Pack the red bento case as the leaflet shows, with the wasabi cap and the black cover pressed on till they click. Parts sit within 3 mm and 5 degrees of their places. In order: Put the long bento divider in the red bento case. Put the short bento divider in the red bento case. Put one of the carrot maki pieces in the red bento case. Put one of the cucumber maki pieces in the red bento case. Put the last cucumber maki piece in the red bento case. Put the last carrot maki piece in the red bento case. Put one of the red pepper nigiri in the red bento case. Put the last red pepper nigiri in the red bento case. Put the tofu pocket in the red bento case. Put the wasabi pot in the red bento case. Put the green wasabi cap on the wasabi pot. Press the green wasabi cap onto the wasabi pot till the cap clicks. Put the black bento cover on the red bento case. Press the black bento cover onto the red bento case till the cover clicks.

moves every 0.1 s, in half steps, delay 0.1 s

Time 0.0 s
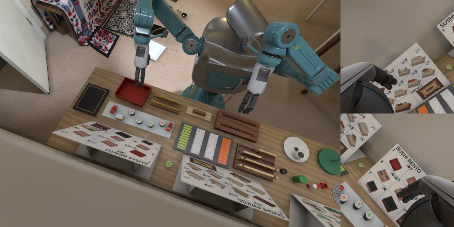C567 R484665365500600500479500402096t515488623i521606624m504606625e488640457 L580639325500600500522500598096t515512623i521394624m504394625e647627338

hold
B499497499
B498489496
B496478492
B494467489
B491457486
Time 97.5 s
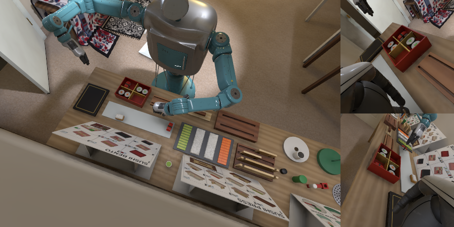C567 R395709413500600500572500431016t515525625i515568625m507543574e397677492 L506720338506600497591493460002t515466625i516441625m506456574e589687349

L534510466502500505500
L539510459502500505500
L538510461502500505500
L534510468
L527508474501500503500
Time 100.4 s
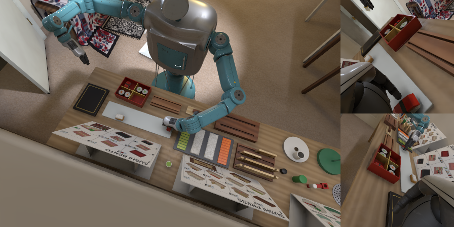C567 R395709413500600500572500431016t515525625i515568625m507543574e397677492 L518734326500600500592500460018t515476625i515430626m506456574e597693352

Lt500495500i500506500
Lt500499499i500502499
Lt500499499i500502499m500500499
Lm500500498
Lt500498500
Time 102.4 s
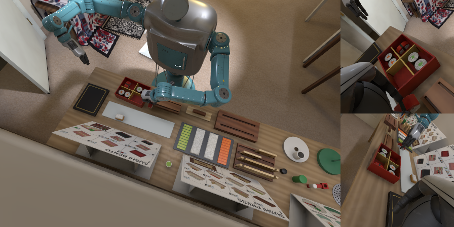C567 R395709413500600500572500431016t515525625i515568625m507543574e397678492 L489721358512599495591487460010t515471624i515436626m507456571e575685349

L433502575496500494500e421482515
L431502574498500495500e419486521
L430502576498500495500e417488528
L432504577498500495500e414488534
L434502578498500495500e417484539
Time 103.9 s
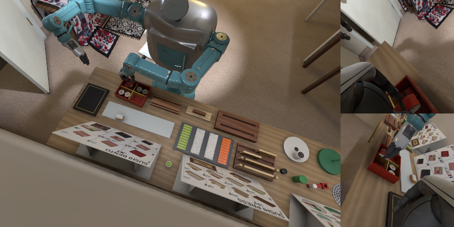C567 R395709413500600500572500431016t515525625i515568625m507543574e397678492 L458723391522597490589476461010t515471624i515436626m507456571e536675362

L500540500
L500536500
L502526501
L503514499
hold
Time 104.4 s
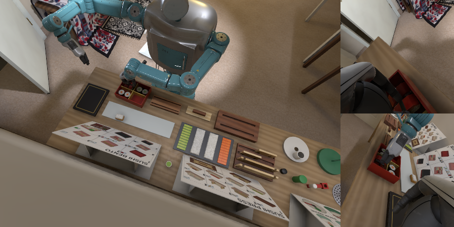C567 R395709413500600500572500431016t515525625i515568625m507543574e397678492 L459732391522597490588476459010t515471624i515436626m507456571e537680362

L500502500
hold
hold
Lt500499500i501502499
Li500501500
Lt500501500i500499500
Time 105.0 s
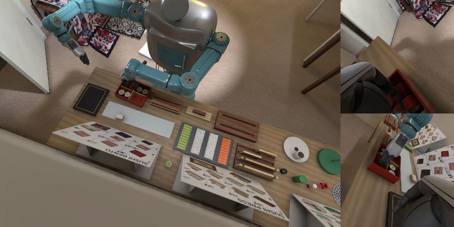C567 R395709413500600500572500431016t515525625i515568625m507543574e397678492 L459732391522597490588476460010t515471624i515436625m507456571e537681362

hold
Lt500502500i500498500
Lt500502500i500497500
hold
hold
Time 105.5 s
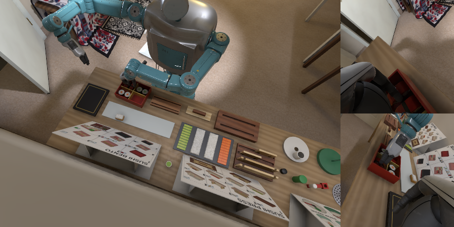C567 R395709413500600500572500431016t515525625i515568625m507543574e397678492 L459732391522597490588476460013t515473624i515434625m507456571e537681362

Li499498500
hold
Li499498500
L500488500
L500470500
L506460496m500500501
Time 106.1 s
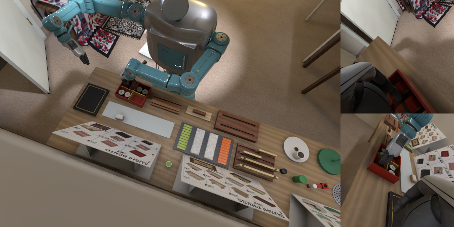C567 R395709413500600500572500431016t515525625i515568625m507543574e397678492 L459731391522597490588476460014t515474624i515432625m507456571e537680362

L516460491m500500502
L518472492i500501500
Lm500500502
hold
hold
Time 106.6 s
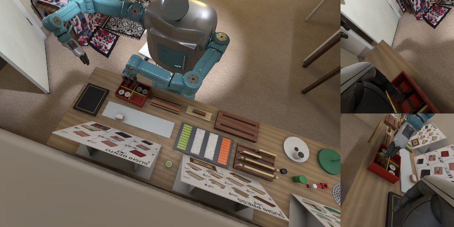C567 R395709413500600500572500431016t515525625i515568625m507543574e397678492 L462723390522597490588476460015t515474624i515432625m507457573e539676360

L500500500500498500500i500501500
L495502502501486503500t500495500i500506500e503492499
L492502505502474507500
L491504507500468511500i501506500
L491504507498466510500t500496500i501506500
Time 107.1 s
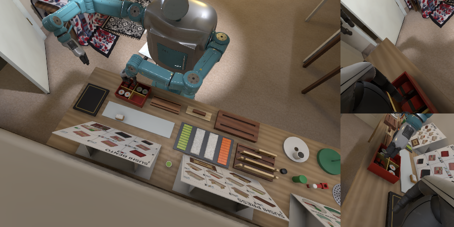C567 R395709413500600500572500431016t515525625i515568625m507543574e397677492 L460724390521598493592478468010t515471624i515436626m507456574e540675360

L489504506498466510500t500496500i501506500
L488502508500466511500t500496500i501506500
L489502506500466511500t500496500i501506500
L491504507501466509500t500496500i501506500
L490504509501466509500t500496500i500505499
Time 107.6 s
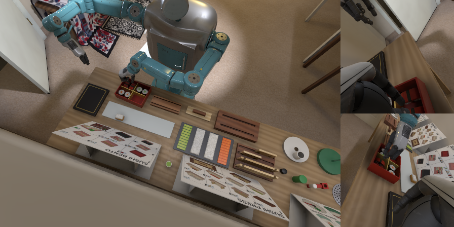C567 R395709413500600500572500431016t515525625i515568625m507543574e397677492 L457725392513599497599487499000t515465624i516444626m507456574e540675360

L490504509501464509500t500496500e488492508
L491504507498464510500t500496500
L491504507498466510500t500495500
L490504509500466511500t500499500
L490504509501468509500t500498499i500502499m500500499
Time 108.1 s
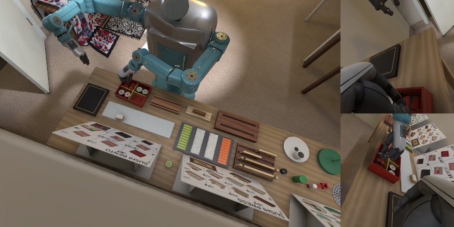C567 R395709413500600500572500431016t515525625i515568625m507543574e397677492 L455726394505600500595496530000t515461625i517448625m507456574e537674361

L494502504500480506500t500498499i500503499m500500498
L497500501
Lm500500498
hold
L498502499
L491514495499500497500
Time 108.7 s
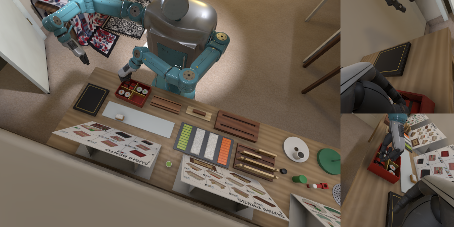C567 R395709413500600500572500431016t515525625i515568625m507543574e397677492 L453726395500600500590500544000t515460624i517448625m507456572e535675363

L486526492e492524505
L488530493e494534504
L493528495e499534502
L498518499
L500510500
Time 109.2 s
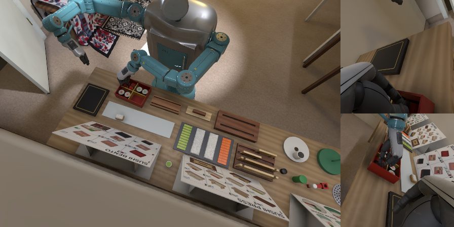C567 R395709413500600500572500431016t515525625i515568625m507543574e397678492 L451732394501600500590499544000t515460624i517448625m507456571e534681364

L502508501
L504506500i500502500
L504504500
L504504500
L504502500
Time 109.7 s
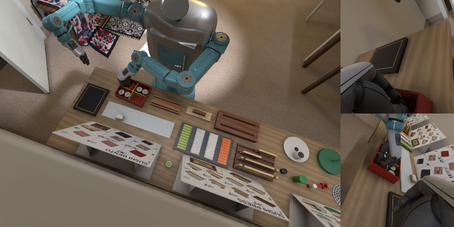C567 R395709413500600500572500431016t515525625i515568625m507543574e397678492 L451733394501600500590499544000t515461625i517449626m507456571e534682364

L503498499i500503499
L503486499
L504470501
L510466506t500497499
L518472509
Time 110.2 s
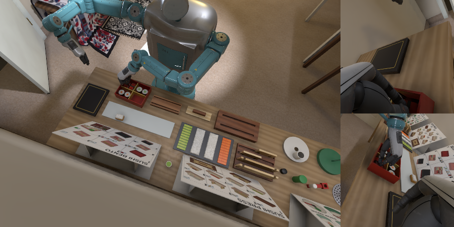C567 R395709413500600500572500431016t515525625i515568625m507543574e397678492 L452730394501600500590499544000t515461625i517449625m507456571e535680363

L513484505
hold
hold
hold
R513504482500508500500t500495500i500505500 L521496489500504500500
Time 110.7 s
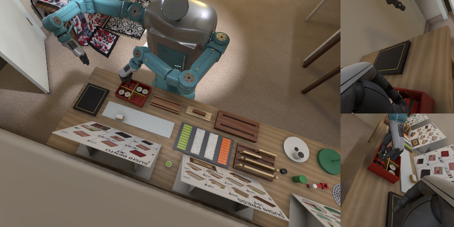C567 R395709413500600500572500431016t515525625i515568625m507543574e397678492 L454726395501600500590499544000t515461624i517449626m507456571e536678363

R528508459500516500500t500494500i500506500 L545490477500508500500
R546514436500526500500 L569484460502512501500
R555516423500532500500 L582482452502516501500e596488451
R559518418500536500500 L590480449500518500500
R562518417498536499500 L592480449500518500500
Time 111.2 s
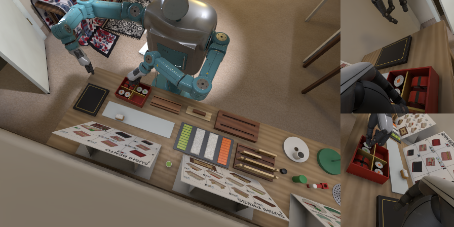C567 R405712399500600501557501417024t515519625i515574625m507543574e396682486 L470723387500600500594500535000t515461624i517449626m507456571e550677354

R562518417497536501500 L592480449501518498500
R560518416499536502500 L593480448501518498500
R560520416500536500500 L593480448501518498500e621490492
R560520416498536499500 L592480449501518498500e621490503
R560518416498536499500 L590478449501518498500e617492513
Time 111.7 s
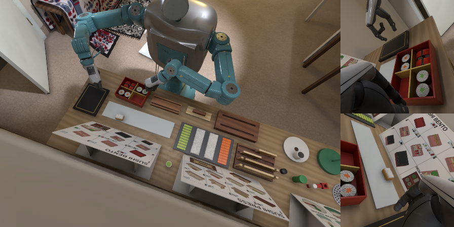C567 R421717377500600501527501404025t515519625i515574625m507543574e396691467 L494717373500600500598500519000t515461624i517449626m507456571e582675348

R560518416500536500500 L590478449500518500500e616496523
R560520416499536502500 L593480448500518500500
R560520416499536502500 L593480448501518498500
R559520418500536500500 L590480449501518498500
R556520421500534500500 L585482451501516498500
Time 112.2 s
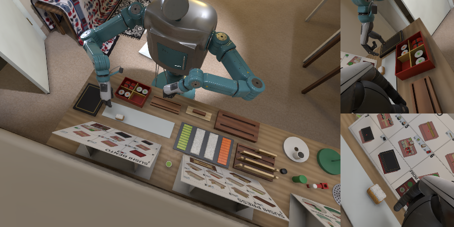C567 R437722354500600501494501400025t515519625i515574625m507543574e404697441 L519712360500600500600500503000t515461624i517449626m507456571e611675355

R545516438499528502500 L569486460500514500500
R532512456499520502500 L549490474500510500500
R515506478 L525494486501506498500
hold
hold
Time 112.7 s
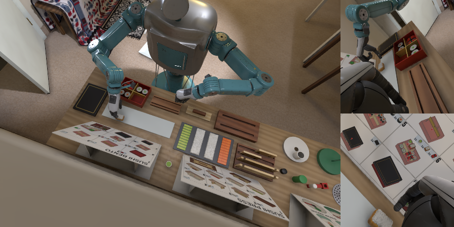C567 R446724342500600500476500403025t515519625i515574625m507543574e415699425 L532709353500600500600500493000t515461624i517449626m507456571e625676363

hold
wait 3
R497502501
Re495494502
R498500499
hold
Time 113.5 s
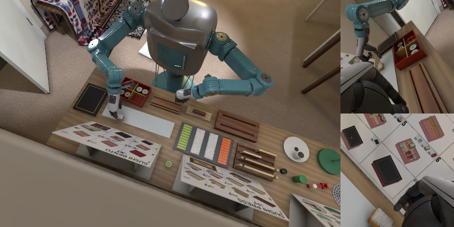C567 R446725342499600500477500403025t515519625i515574625m507543574e415699425 L532709353500600500600500493000t515461624i517449626m507456571e624676362

hold
R500516494500502500500
R498530489
R499534487501500498500
R499528491
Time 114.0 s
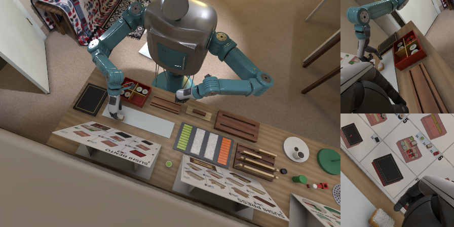C567 R446728341500600500476500403025t515519625i515574625m507543574e415700425 L532709353500600500600500493000t515461624i517449626m507456571e624676362

R500526496
R501522498
R501512498
hold
R500500500
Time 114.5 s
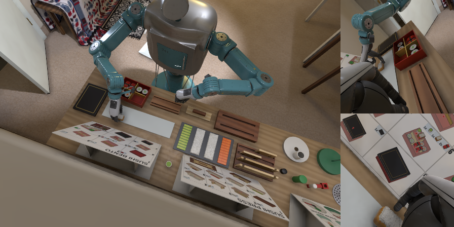C567 R446734340500600501476501403025t515519625i515574625m507543574e416703425 L532709353500600500600500493000t515461624i517449626m507456571e624676362

hold
Rt500506500i500497500
Rt500508500i500495500
hold
Rt500506500i500495500
Rt500501500i500499500
Rt500502499i500498499m500500499
R500498500t500502499m500500498
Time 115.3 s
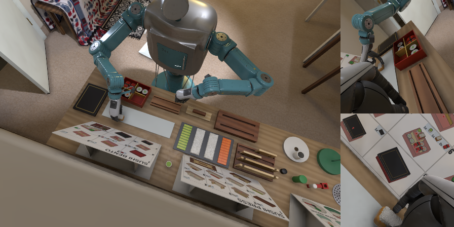C567 R446734340500600500476500403016t515526625i515570626m507543574e416703425 L532709353500600500600500493000t515461624i517449626m507456571e624676362

R500484500500498500500t500504499i500497500
R500468500500494500500i500497500m500500498
R501458498504482501500
R503456499507470503500
R504458501509464504500
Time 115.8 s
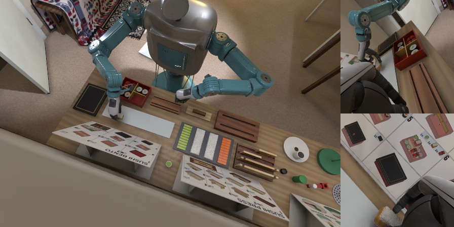C567 R446728340500600501482501402015t515527624i515570626m507543572e416700425 L532709353500600500600500493000t515461624i517449626m507456571e624676362

R506464507509462504500
R511474515509462505500
R517484522507462505500
R522494528509462504500
R526500533509462504500
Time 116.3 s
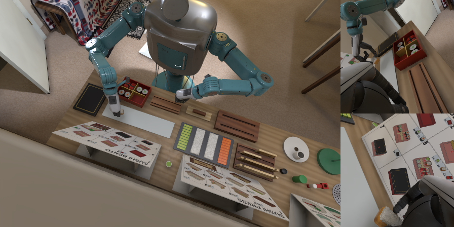C567 R448720343494599508516509402014t515527624i515570625m507543571e415694423 L532709353500600500600500493000t515461624i517449626m507456571e624676362

R528502534509462504500
R527502536509464504500
R527502536509464504500e497492501
R527504536509462504500
R528502534509462504500
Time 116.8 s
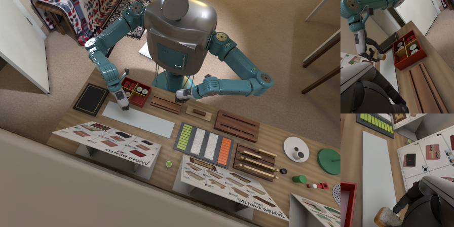C567 R455720352486598513548518414014t515527624i515569625m507543571e414693424 L532709353500600500600500493000t515461624i517449626m507456571e624676362

R530502535509462504500
R529502537509464504500
R529504537509464504500
R527504536509462504500
R527504536509462504500
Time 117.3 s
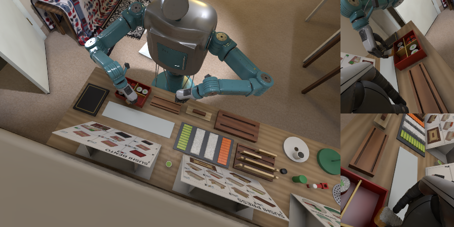C567 R462721362478597514573526437014t515527624i515569625m507543571e415693423 L532709353500600500600500493000t515461624i517449626m507456571e624676362

R526502533509466504500
R523502530507470503500
R514500518506482502500
hold
hold
